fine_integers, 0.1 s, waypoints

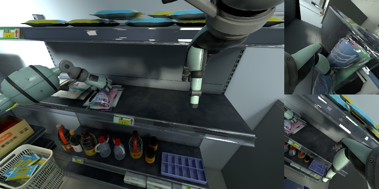R 382 -41 238, 0 0 -100, 100 0 0, 96, tips 15 -12 123, 21 106 124, 4 106 125, -13 107 122. L 610 341 40, 50 8 -86, -19 98 -2, 23, tips 15 -27 126, 21 -65 127, 4 -65 127, -13 -60 123. Camera 135 19 362, 82 18 -54, 21 -98 0
38210,-4137,23765,22200,22193,-36,9600,1493,-1201,12307,2112,10563,12425,394,10631,12533,-1256,10666,12163,60991,34076,3963,-2571,26021,408,2292,1516,-2697,12564,2126,-6523,12687,413,-6455,12651,-1314,-5997,12297

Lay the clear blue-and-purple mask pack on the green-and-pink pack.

38197,-4046,23822,22199,22195,-22,9600,1492,-1200,12307,2112,10562,12425,393,10631,12533,-1256,10665,12164,60988,34086,4158,-2615,26010,305,9478,1498,1229,12355,2126,-10526,12415,413,-10055,12551,-1155,-10152,12166
